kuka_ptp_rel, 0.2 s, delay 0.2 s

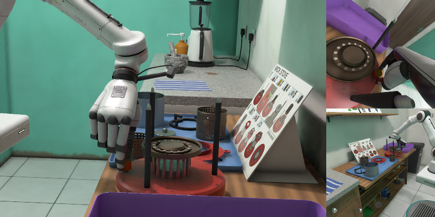R joints 14 29 92 -63 68 82, 638 -279 88, 0 -1 -100, -3 -100 1, 14, tips 21 43 176, 21 93 178, 9 63 98, -14 59 88, -31 59 79. Torso joints 446. Camera 901 -1369 492, -15 96 -24, 99 16 3

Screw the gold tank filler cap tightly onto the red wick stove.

GRIP(7.1)
SET_thumb({thumb_x -11.3, thumb_y 7.1, thumb_z -0.4})
SET_index({index_x 12.4, index_y -7.5, index_z -0.4})
